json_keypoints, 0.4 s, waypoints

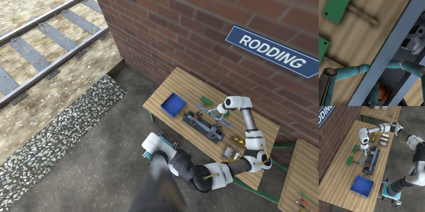R 558 -196 157, -1 0 -100, -100 0 1, 41, tips 0 -11 202, 27 22 200, -27 22 200. Base. Camera 24 25 1119, 28 22 -93, 61 -79 -1
{"arm": {"points": [559.2, -196.6, 277.3, 588.6, -196.3, 157.0, 527.5, -196.3, 157.6], "thumb": [0.0, -11.0, 201.9], "index": [27.3, 21.6, 200.0], "middle": [-27.3, 21.7, 200.1]}, "base": [0.0, 0.0, 0.000]}

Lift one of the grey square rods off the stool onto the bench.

{"arm": {"points": [610.8, -195.1, 196.6, 633.8, -195.0, 76.6, 587.5, -195.0, 76.7], "thumb": [0.0, 5.7, 196.3], "index": [26.2, 12.1, 198.9], "middle": [-26.3, 12.2, 199.0]}, "base": [0.1, 0.1, 0.000]}
